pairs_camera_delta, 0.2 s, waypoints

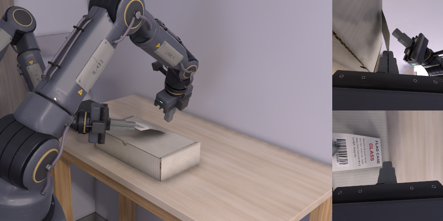R 7 20 1313, -16 66 73, 69 -46 56, 0. L -103 45 1275, 98 8 15, 12 -96 -26, 0. Base. Camera 598, 2 -94 -35

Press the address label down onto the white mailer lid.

R: position x=-19 y=+6 z=+20 rotation rx=-0.1 ry=+0.0 rz=+0.1 | L: position x=-1 y=+15 z=+6 rotation rx=-1.6 ry=-0.6 rz=+1.5 grip=-1 | base forward=+0 left=+0 turn_left=+0.0
